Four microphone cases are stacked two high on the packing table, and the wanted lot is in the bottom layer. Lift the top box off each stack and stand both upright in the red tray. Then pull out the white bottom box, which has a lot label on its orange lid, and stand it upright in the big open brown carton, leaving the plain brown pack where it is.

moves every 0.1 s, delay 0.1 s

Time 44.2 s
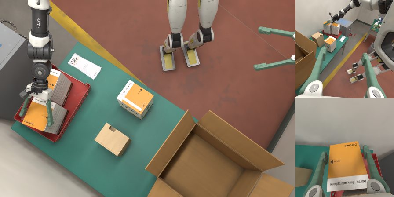C579 R381802289475560424405500532124e413700400 L601718341414548517518497598124e713695388

R536477509501488500500
R548484513502484500500
R553490513502482500500
R554494513503481499500
R555498514503480499500
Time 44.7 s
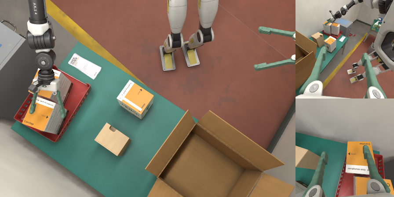C579 R403793294493563422400499508124e410689409 L602718341414548517518497598124e713695387

R556500514502480499500
R555501515502481500500
R555500515503481500500
R555500516503481500500
R554501517503481500500
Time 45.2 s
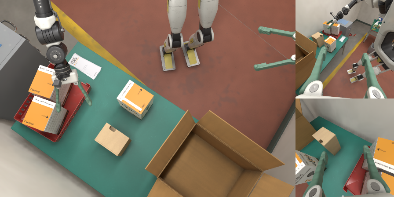C579 R433792302520566428404499473124e410685411 L601718341414548517518497598124e713695387

R553501517502481500500
R552500517502481500500e499504502
R552500518502480501500e501506499
R554499519502479501500
R552502522503481501500
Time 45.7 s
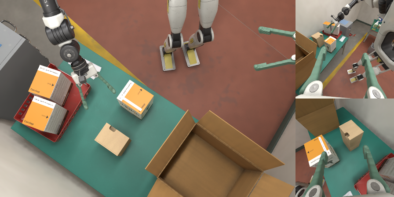C579 R462793312542569442420499440124e410687410 L601718341414548517518497598124e714695387

R550500519502482501500
R550503518502482501500
R543504513501485501500
R532506508501489500500
R521507503501494500500
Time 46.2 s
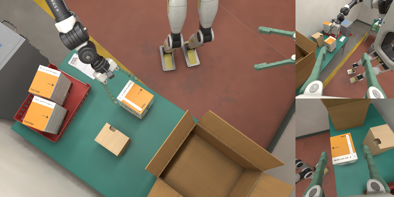C579 R487794321556572459441499419124e411693404 L601718341414548517518497598124e714695387

R511506499
R505504497
hold
hold
hold
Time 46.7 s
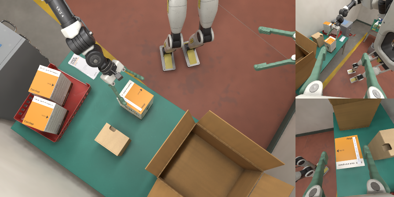C579 R491796321557572461444500417124e412695402 L601718341414548517518497598124e714695387

hold
hold
R499500500
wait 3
R504506492500499500500
R508513485
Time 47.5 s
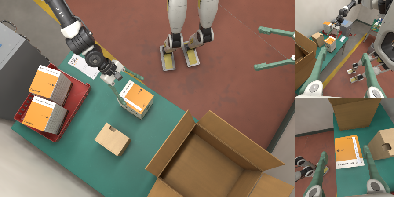C579 R492797319558572461445500417124e412696401 L602718341414548517518497598124e714695387

R512517483
R513518486
R512516491
R509515494
R505514496
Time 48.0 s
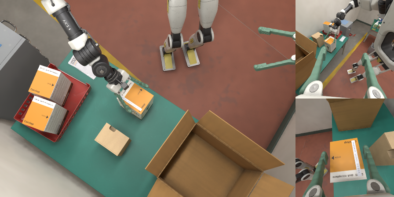C579 R498806313558572462445500416124e416706393 L601718341414548517518497598124e714695387

R503514498
R501512499
R500511500e503503495
R500506500
hold
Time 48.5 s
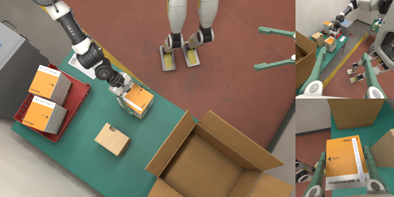C579 R499812312558572462445500416124e418709391 L601718341414548517518497598124e714695387

hold
R500500500500500500491
hold
hold
hold
hold
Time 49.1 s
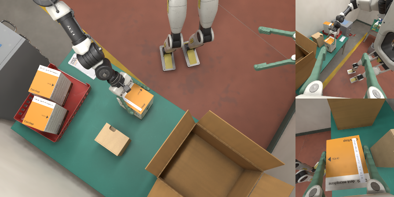C579 R499812312558572462445500416120e418709391 L601718341414548517518497598124e714695387

hold
R500497500
R500493502
R501485503
R501478505
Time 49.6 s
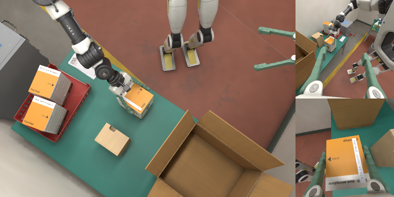C579 R499810313558572462445500417119e417708392 L601718341414548517518497598124e714695387

R500479505
R500488503
hold
hold
hold
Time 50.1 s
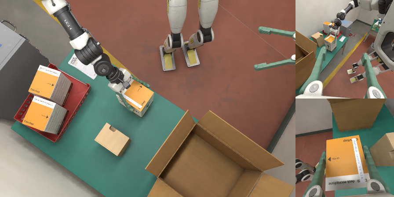C579 R499804314558572462445500417119e416704394 L601718341414548517518497598124e714695387

R500480501
R501460501
R501447498500501501500
R502446499
R502444497
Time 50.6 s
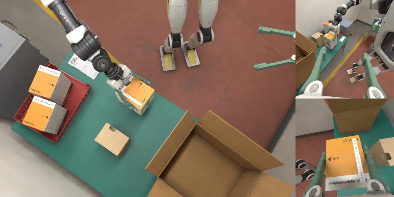C579 R499785314557573462444500417119e413696398 L601718341414548517518497598124e714695387

R502444497499501499500
R503444496499502500500
R505445495500502500500
R507445493500502500500
R508445492499503500500
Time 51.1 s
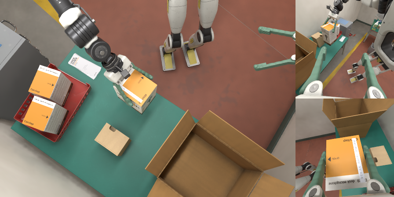C579 R501756312556573460441500419119e412690401 L601718341414548517518497598124e714695387

R509446490499504500500
R510447488499504500500
R513448486499505500500e510500472
R516448483500507500500
R520450479500509500500
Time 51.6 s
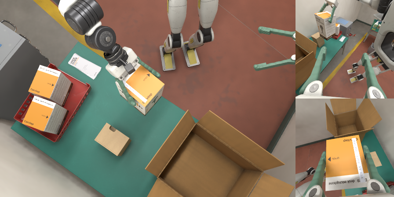C579 R507728305552573454434500425119e416689389 L601718341414548517518497598124e714695387

R522455477500510500500
R526460472499511500500
R530466468499513500500e537488448
R534475465500515500500e539479453
R536482463500516500500e543469458
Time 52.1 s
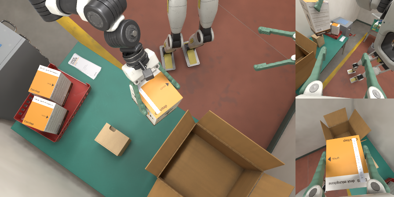C579 R521709290540573444419500442119e434684362 L601718341414548517518497598124e714695387

R537488462499517500500e544462465
R537493461499516500500e546461470
R537496461500515500500e549461474
R536498460500514500500e552462478
R536501460500512500500e552464483
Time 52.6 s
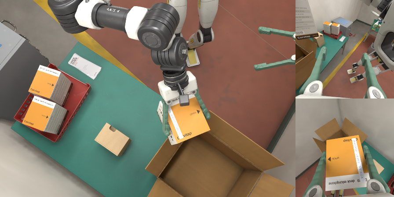C579 R541706268523572435406500467119e460664347 L601718341414548517518497598124e713695387

R536505460500511500500e555470485
R535508460499509500500e556483485
R534512461499506501500e552498485
R531519462e547509486
R529526464500499500500e539519487
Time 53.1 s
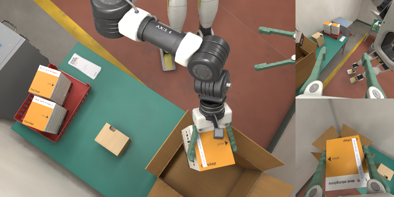C579 R560712247513573433402499480119e488658339 L602718341414548517518497598124e714695387

R524534468499497499500
R519544475500497500500
R515547480499497500500
R512550485
R509554489500498500500
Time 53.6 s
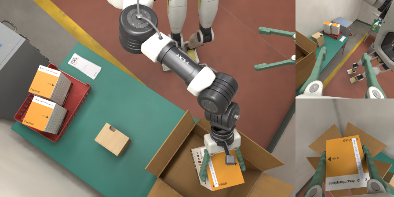C579 R570734234517572433403500476119e501672334 L602718341414548517518497598124e714695387

R507553491
R505554493500499500500
R504554495500499500500
R503555497
R502555497500499501500
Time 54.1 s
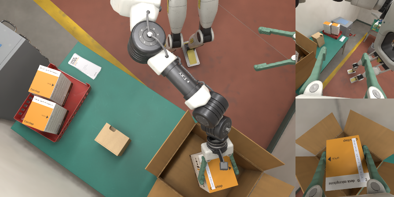C579 R573763230518572433404500474119e506689332 L601718341414548517518497598124e714695387

R501555498
R501555499
R500555499
R500551500
R499532501
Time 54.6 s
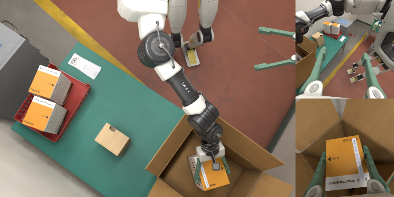C579 R574792228518572433404500473119e515708335 L601718341414548517518497598124e714695387

R499511501
hold
hold
hold
hold
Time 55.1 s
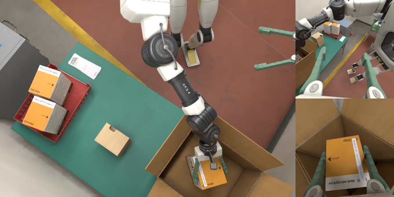C579 R574795229518572433404499473119e516710335 L601718341414548517518497598124e714695387

R500517501
R500532501
R500533502
R500520500500500500500
R500513501
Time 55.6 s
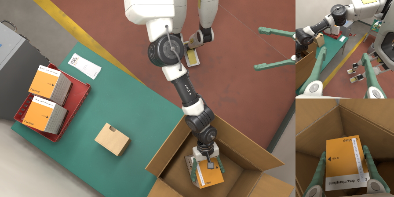C579 R574808228519572433404500473119e524719339 L601718341414548517518497598124e714695387

R500511502
R500505501
hold
hold
hold
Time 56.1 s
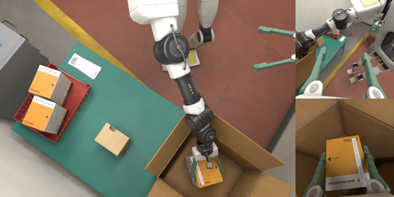C579 R574810229519572433404500473119e527722341 L601718341414548517518497598124e714695387

R500503500501500500510
hold
R500503500
hold
R500495499
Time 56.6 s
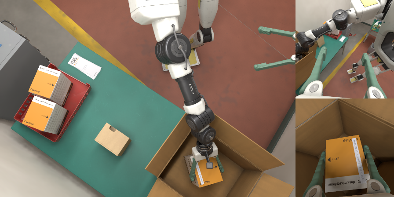C579 R574811228518572433404500473124e529722342 L602718341414548517518497598124e714695387

R500486501
R499477500
R499473500
R501467500499500500500
R501457500498500500500e475468489
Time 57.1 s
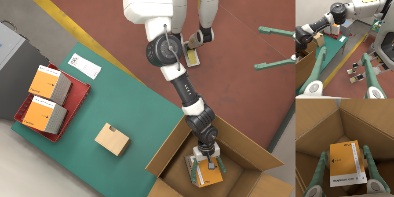C579 R574799229518572433404499473124e518713336 L601718341414548517518497598124e714695387

R501450500498500499500
R500447500497499498500
R500448500496499498500
R499449499496500499500
R501455499497500499500
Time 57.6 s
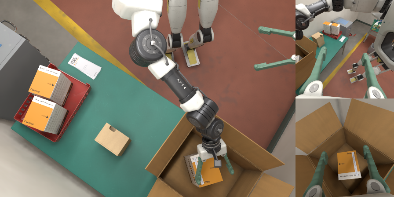C579 R574771229520566428404500473124e505696332 L601718341414548517518497598124e714695387

R501463499498500499500
R501476500
R499489500499500500500
R500499500
hold
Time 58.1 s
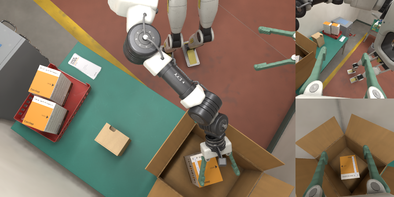C579 R574760229521564426404500473124e501690332 L601718341414548517518497598124e714695387

hold
hold
hold
hold
hold
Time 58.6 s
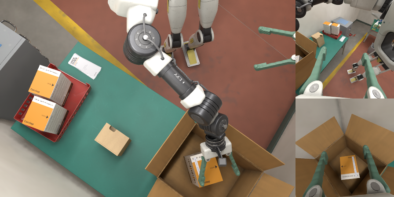C579 R574760228521564426404500473124e502690332 L601718341414548517518497598124e714695387

hold
hold
hold
hold
hold
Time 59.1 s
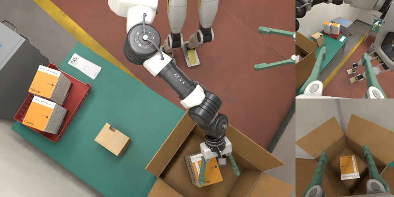C579 R574760228521564426404500473124e502690332 L601718341414548517518497598124e714695387

done
